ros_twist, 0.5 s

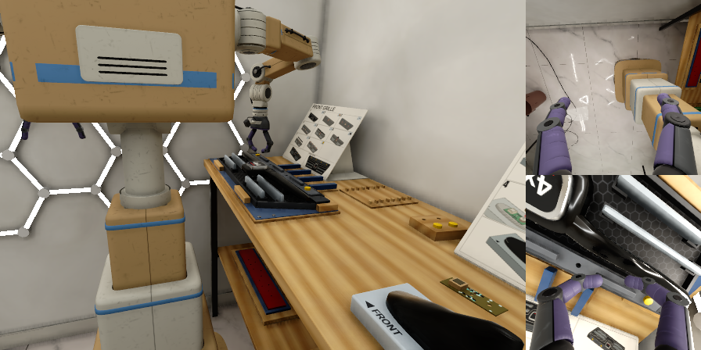R 339 -427 76, 1 -1 -100, 88 47 0, 29, tips 0 -23 130, 0 23 132. L 254 256 172, 0 0 -100, 0 -100 0, 126, tips 0 75 146, 0 -74 147. Base. Camera -816 -35 328, 91 -32 -27, -33 -94 3

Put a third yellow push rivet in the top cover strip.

right_twist: {linear: {x: -0.012, y: 0.007, z: -0.001}, angular: {x: 0.00, y: 0.00, z: 0.00}}
right_gripper: {position: 0.029}
right_thumb: {thumb_x: 0.000, thumb_y: 0.000, thumb_z: 0.000}
right_index: {index_x: 0.000, index_y: 0.000, index_z: 0.000}
left_twist: {linear: {x: 0.001, y: 0.000, z: 0.000}, angular: {x: 0.00, y: 0.00, z: 0.00}}
left_gripper: {position: 0.126}
left_thumb: {thumb_x: 0.000, thumb_y: 0.000, thumb_z: 0.000}
left_index: {index_x: 0.000, index_y: 0.000, index_z: 0.000}
cmd_vel: {linear: {x: 0.000, y: 0.000}, angular: {z: 0.000}}
